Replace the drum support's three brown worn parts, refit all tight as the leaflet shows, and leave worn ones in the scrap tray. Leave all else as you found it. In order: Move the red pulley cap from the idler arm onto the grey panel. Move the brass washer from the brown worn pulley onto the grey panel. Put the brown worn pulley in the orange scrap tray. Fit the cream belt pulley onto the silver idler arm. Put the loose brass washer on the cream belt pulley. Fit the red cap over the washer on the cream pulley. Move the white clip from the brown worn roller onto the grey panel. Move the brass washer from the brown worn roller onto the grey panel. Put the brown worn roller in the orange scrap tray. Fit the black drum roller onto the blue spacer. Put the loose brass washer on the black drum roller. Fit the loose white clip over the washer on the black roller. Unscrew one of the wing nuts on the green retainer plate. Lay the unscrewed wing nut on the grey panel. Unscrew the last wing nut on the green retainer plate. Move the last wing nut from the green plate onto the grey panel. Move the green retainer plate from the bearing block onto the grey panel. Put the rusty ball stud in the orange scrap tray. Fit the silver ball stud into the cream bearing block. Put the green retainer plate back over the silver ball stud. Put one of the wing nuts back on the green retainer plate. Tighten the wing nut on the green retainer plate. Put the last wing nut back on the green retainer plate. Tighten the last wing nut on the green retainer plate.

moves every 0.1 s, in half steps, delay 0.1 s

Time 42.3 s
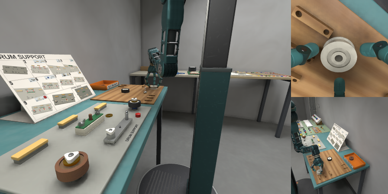C515 R516552516500600500485500401067t500458650i536521650m464521650e529514437

R500524500
hold
R500504500
hold
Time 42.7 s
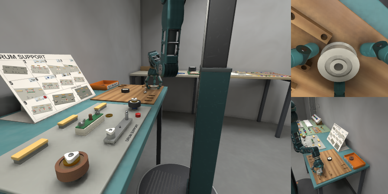C515 R516555516500600500485500401067t500458650i536521650m464521650e530514436

hold
Rt500504494i496498493m504498493
hold
Rt500504494i496498493m504498493
Rt500504494i496498493m504498493
Ri496498494m504498494
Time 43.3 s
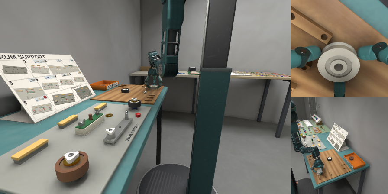C515 R516555516500600500485500401057t500463643i531518642m468518642e530514436

Rt500502500i499499500m501499500
Rt500501504i497498501m503498501
Rt500504503i493496500m507496500
R500490500t500506501i492495498m508495498
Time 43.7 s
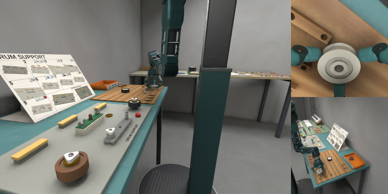C515 R516555516500600500485500401055t500463644i530518641m469518641e530514436

R498474500
R482464488500494500500t500506498
R458464465500486500500
R434470444500476500500t500506497
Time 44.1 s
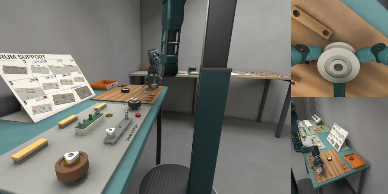C515 R512549513500600500489500401053t500464645i530517641m470517641e530514436

R419478432498472500500
R412482429498470500500
R412486429498470500500
R411488428498470500500
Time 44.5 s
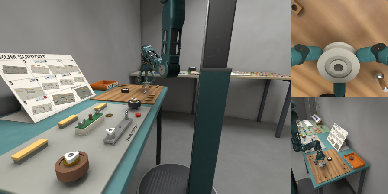C515 R497545501500600500507500400053t500464645i530517641m470517641e531514432

R411492426498470500500
R411494424500468502500
R416496420499468502500
R423496416498470500500
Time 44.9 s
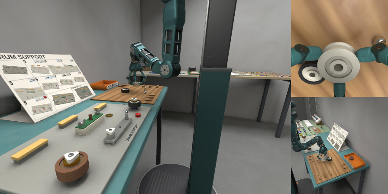C515 R479543485501600501529501404053t500464645i530517641m470517641e531514431

R428496411498470500500t500507498i494496499m506496499
R435496405498470500500
R442496401499470502500
R451494397499470502500
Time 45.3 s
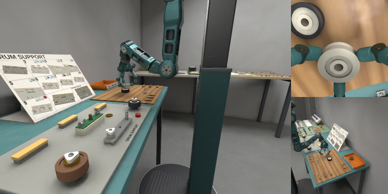C515 R465542466501600501549500413053t500464645i530517642m470517642e529514432

R458494393498468500500
R468494389498468500500
R478496388498470500500
R486496386498470500500
